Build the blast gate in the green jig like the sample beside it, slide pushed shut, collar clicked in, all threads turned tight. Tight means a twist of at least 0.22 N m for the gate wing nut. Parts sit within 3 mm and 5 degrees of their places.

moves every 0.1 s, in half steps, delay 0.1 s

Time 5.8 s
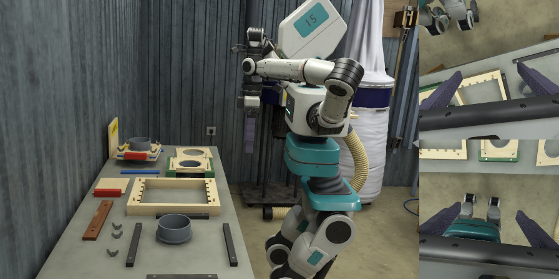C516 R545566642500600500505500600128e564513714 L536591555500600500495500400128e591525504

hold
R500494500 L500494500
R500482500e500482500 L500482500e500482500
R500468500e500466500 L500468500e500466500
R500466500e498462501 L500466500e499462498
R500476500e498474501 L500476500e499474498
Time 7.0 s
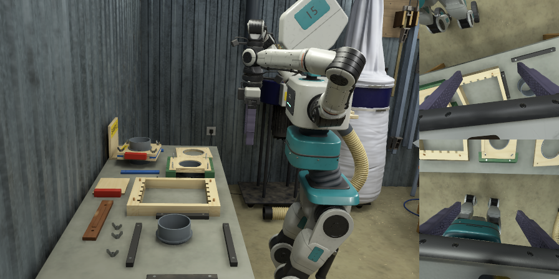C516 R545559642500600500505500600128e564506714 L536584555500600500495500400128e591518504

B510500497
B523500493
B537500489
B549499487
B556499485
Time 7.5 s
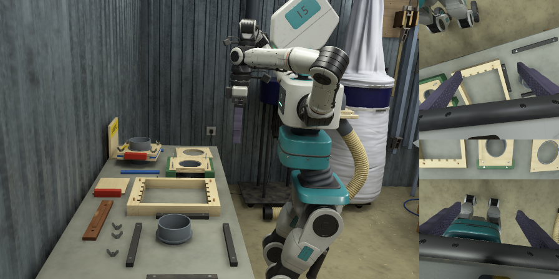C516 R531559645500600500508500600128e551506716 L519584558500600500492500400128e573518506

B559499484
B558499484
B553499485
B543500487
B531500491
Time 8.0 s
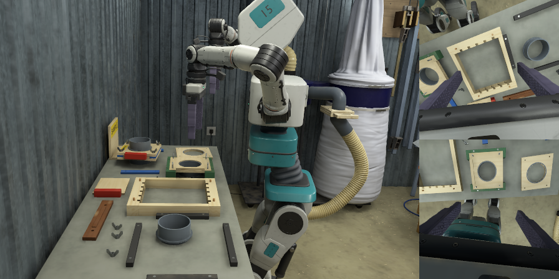C516 R504559652500600500514500599128e531506722 L488584566500600500486500401128e542518510

B517500495
hold
hold
hold
hold
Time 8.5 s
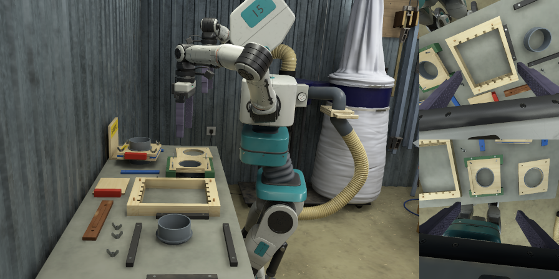C516 R499559654500600500515500599128e524506724 L481584568500600500485500401128e531518512

hold
hold
hold
R489514512500514500460 L495504481500486500500
R473530527500530500460 L486510462500468500500
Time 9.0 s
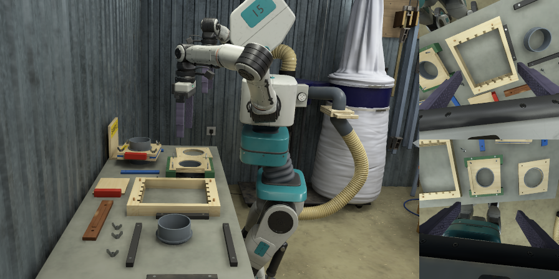C516 R499560654500600500516500599128e524506724 L481584568500600500486500401128e531518512

R457546542500548500460 L477518438500448500500
R447558555500562500500e504518533 L470522418500432500500
R438568563500572500460e505520535 L468524409500426500500
R435572565500576500460e503522531 L472522414498428501500
R434574568501578502464e499524527 L478518433497444500500
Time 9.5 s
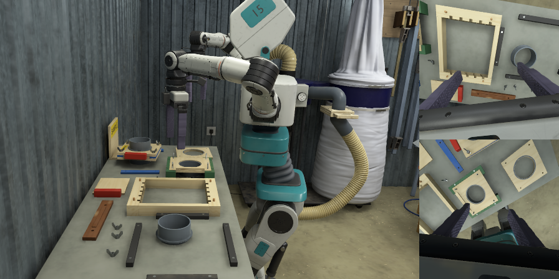C516 R485575668501600500565500576088e524511731 L474590548500600501542501409128e535527506

R433572569501578502500e495524522 L486512455497462500500
R433572569501576502500e491524518 L492506478497482500500
R434574568501576502500e487524513
R433574566501578502500e485526510 L499500498500500500500
R433572566500578503500e481528505
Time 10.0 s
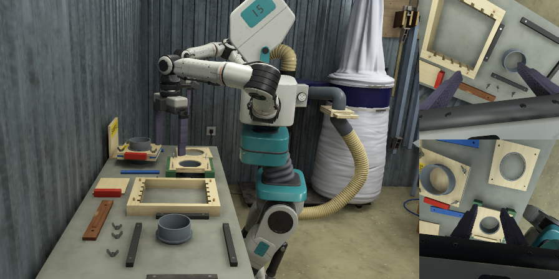C516 R467595687501600500599499512052e522518737 L471592540500600500562500422128e537530504

R433572566501576502500e475542511
R433572566501576502500e468552509
R432574568501578502500e469560510
R433572566501578502500e469560503
R433572566500578503500e468558496
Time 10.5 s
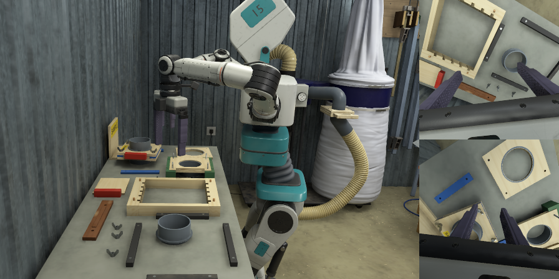C516 R447617707501600500577499436052e512534739 L471592540500600500562500422128e537530504

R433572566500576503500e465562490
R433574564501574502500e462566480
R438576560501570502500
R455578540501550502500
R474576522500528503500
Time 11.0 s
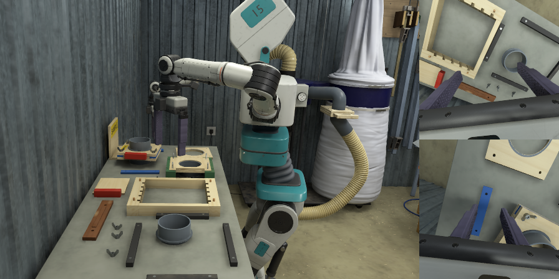C516 R431638724501600500523500403052e502552733 L471592540500600500562500421128e537530504

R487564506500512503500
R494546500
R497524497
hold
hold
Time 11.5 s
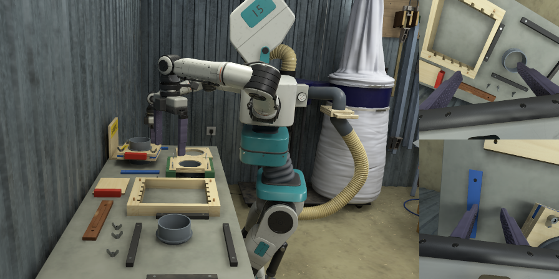C516 R430649725500600500518500402052e501558731 L471592540500600500562500421128e537530504

hold
R499484508
R500472521
R497480547
R494498565
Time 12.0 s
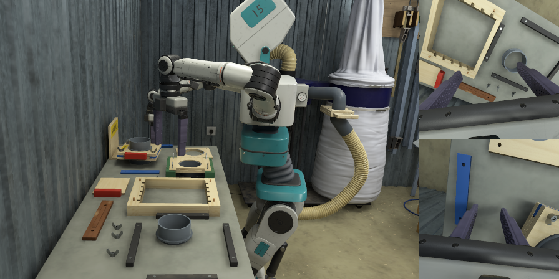C516 R429645728500600500518500402052e501557732 L471592540500600500562500421128e537530504

R496516551
R499526524
R499520508
hold
hold
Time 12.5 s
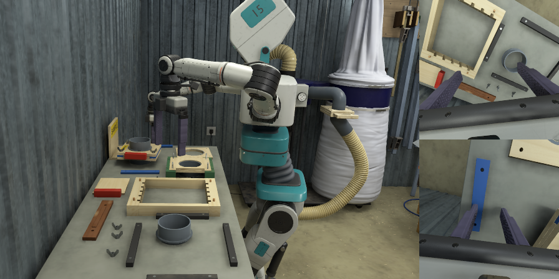C516 R429649737500600500518500402052e501562732 L471592540500600500562500421128e537530504

hold
R501486504
R505474512500502500500
R514482530
R520498543500504500500
R517516536
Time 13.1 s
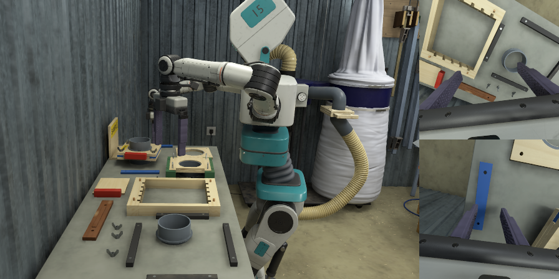C516 R431646742500600500517500401052e504560736 L471592540500600500562500421128e537530504

R507524515
R503518503
hold
hold
R500514500
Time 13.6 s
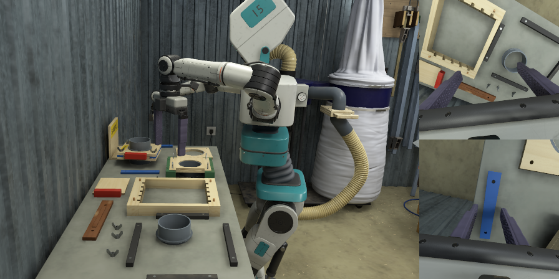C516 R432649745500600500516500401052e504561737 L471592540500600500562500421128e537530504

R499526498500500500460
R499520498500500500460
R500506500500500500460
hold
R500500500500500500460
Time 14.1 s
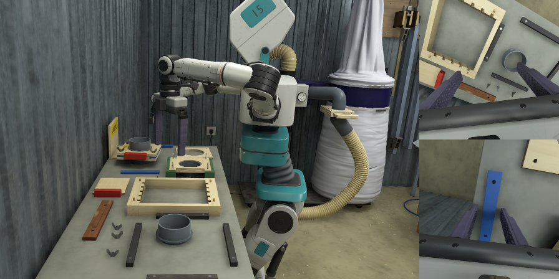C516 R432653745500600500516500401032e504564736 L471592540500600500562500421128e537530504

R500500500500500500490
R500500500500500500490
R500500500500500500490
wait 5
R500476500
R500450500
R502418499
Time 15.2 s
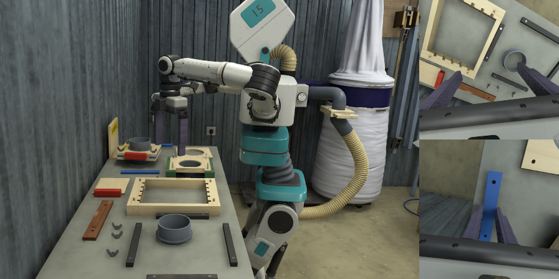C516 R432649745500600500516500401027e504563736 L471592540500600500562500421128e537530504

R505398493500496500500e516434513
R518390475500488500500
R535402452500478500500
R555436428500468497500
R568470409500460497500
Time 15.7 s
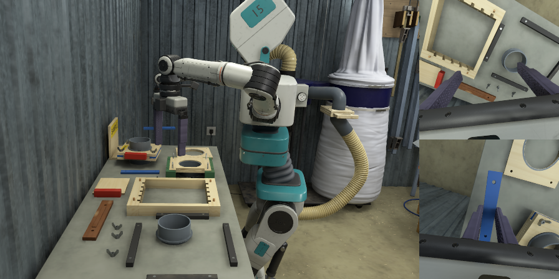C516 R439623735499600501531501405027e513542744 L471592540500600500562500421128e537530504

R573494400499456498500 L500500500
R574504399499454498500
R576510397499454498500e516482507
R575510396497454497500e507484499
R575510396497454497500e499486493
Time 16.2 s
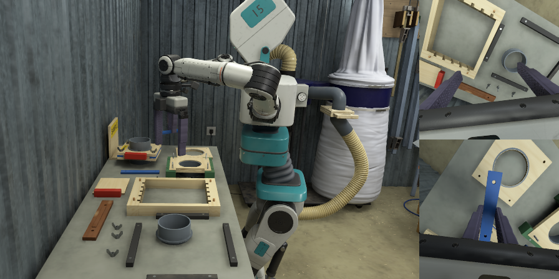C516 R457623710499600501564501424027e520537748 L471592540500600500562500421128e537530504

R574510399499454498500
R573508397499456498500
R575508396499456498500
R574510399499454498500
R574510399499454498500e466486453
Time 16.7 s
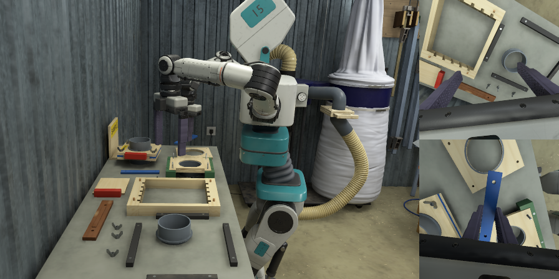C516 R478625683499600501591501457027e517533743 L471592540500600500562500421128e537530504

R573508397499456498500e461484441
R573506397499456498500e458488434
R570508403499456498500e458492428
R563510413499460498500e462496427
R542518441499474498500e472504448
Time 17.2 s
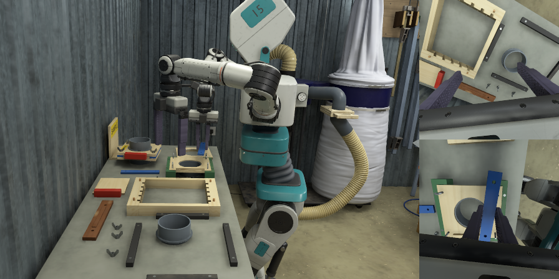C516 R499627654499600501600501502027e504529721 L471592540500600500562500421128e537530504

R522526471497488500500e481512471
R508520491e491510492
R500508497e499504498
Re500502500
hold
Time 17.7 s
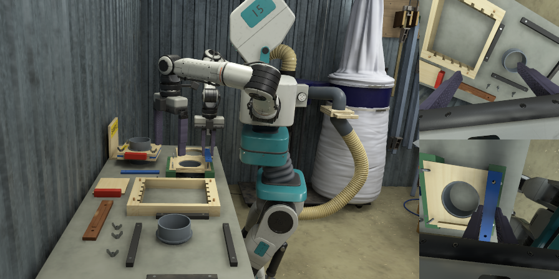C516 R502631650500600500600500507027e501531717 L471592540500600500562500421128e537530504

R498500501
R500508503502500499500
R497512503
R497510503
hold
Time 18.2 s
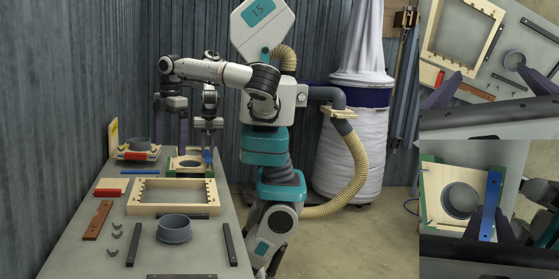C516 R502633650500600501600500507027e501532717 L471592540500600500562500421128e537530504

hold
hold
R500508500
R502520499
R502526499
R499524498
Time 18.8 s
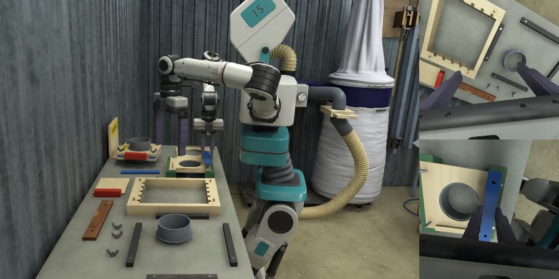C516 R502635650500600501600500507027e500533716 L471592540500600500562500421128e537530504

R500524500
R500522500
hold
R500504500
hold
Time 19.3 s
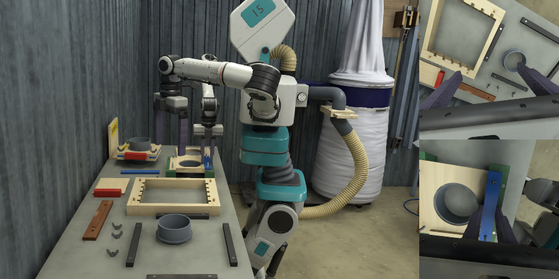C516 R502641650500600501600500507027e498536715 L471592540500600500562500421128e537530504

hold
R500502500502500499520
hold
hold
R500502500501500502500
hold
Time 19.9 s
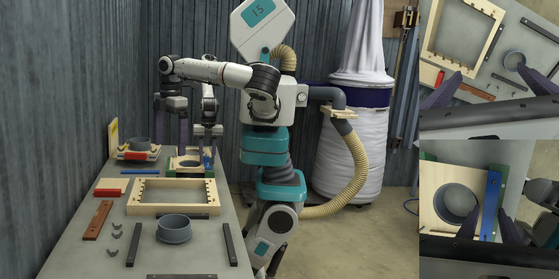C516 R502641650500600501600500507047e498536714 L471592540500600500562500421128e537530504

hold
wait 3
L500502500
L500504500503498500500
L500508497507496502500e509514492
L500510497510494502500
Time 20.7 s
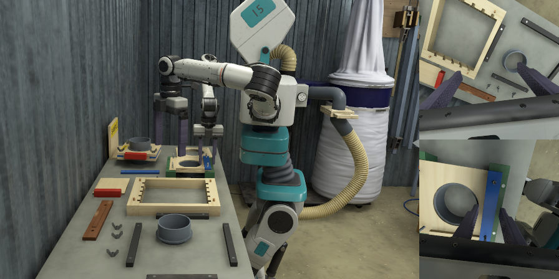C516 R502641650500600501600500507047e498536714 L471593540500600503563502422128e538532503

L500512500511494501500
L498518501514494501500e508530488
L495520504517494501500e510536487
L493522511518494500500e504544486
L491526518520494502500e500550487
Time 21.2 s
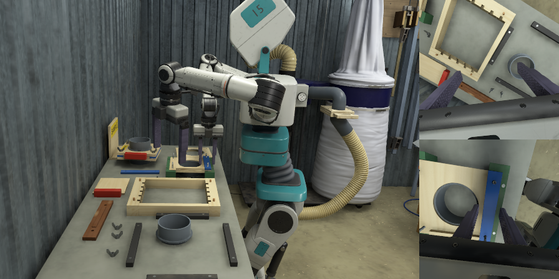C516 R502641650500600501600500507047e498536714 L471597540498599515567513427128e540539500

L491530526521496500500e500554487
L488530536524500501500e488556492
L485528544524502501500e482560494
L481526555523504499500e472562498
L479526565523508499500e463560502
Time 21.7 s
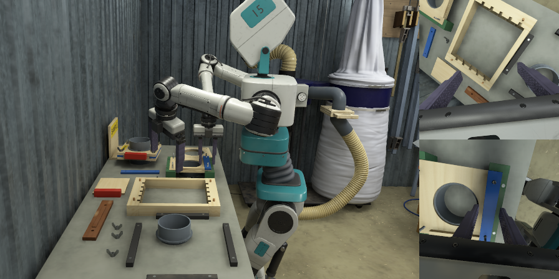C516 R502641650500600501600500507047e498536714 L467605550497593536568528432128e538554497

Re500498500 L476524575521510500500e455554509
L477520582518514500500e446548514
L478514589516516500500e437538521
L479514590510518499500e435530525
L481514589506522500500e426516533
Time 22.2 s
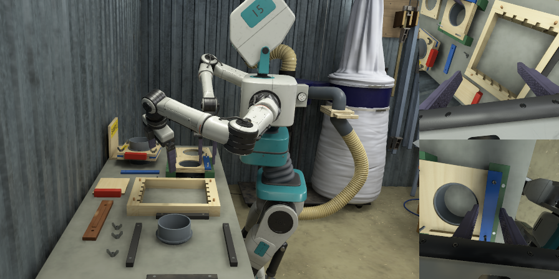C516 R502641650500600501600500507047e498536714 L461611574505585552558540429128e520570502

L484514587501524502500e429508536
L486514582497524503500e428498542
L488514576491524505500e429482543
Re503500500 L487512566487524506500e432472549
L488510554482524507500e437464550
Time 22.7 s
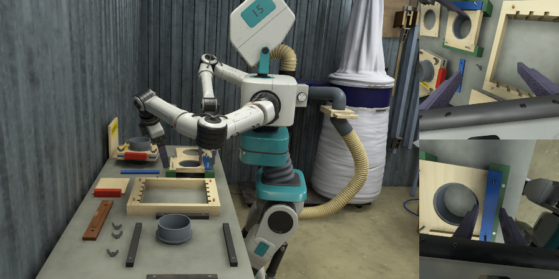C516 R502641650500600501600500507047e498536714 L457614596515588545539537415128e500568514

L488510544479522510500e445456549
Re500498500 L484508534478518511500e453452550
L481504524476516512500e460450549
L479502512476514512500e471448543
L478500502477512514500e478448539
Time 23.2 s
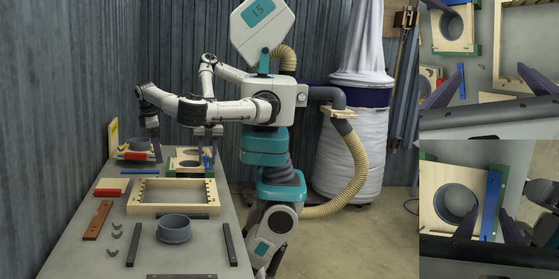C516 R502641650500600501600500507047e498535714 L453616604513596524521522405128e489557525

L479496500477510514500e482450538
L479494497479508512500e487456534
L478492492482506510500e492462528
L481492490486504509500e495468522
L488494492490502506500e499474517
